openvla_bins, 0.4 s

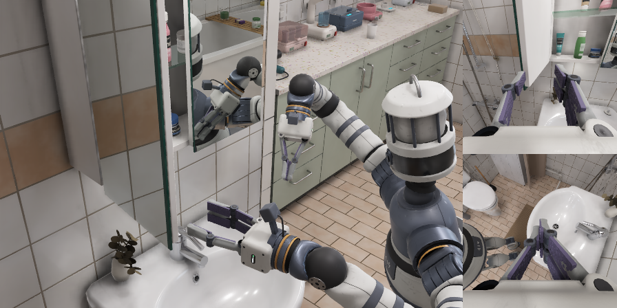R 142 50 1326, -18 97 -15, -96 -14 23, 0. L -45 123 955, -85 -27 45, 52 -42 74, 53. Camera 999, 0 -86 -50

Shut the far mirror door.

128 128 128 128 128 128 1 88 166 79 128 119 122 113
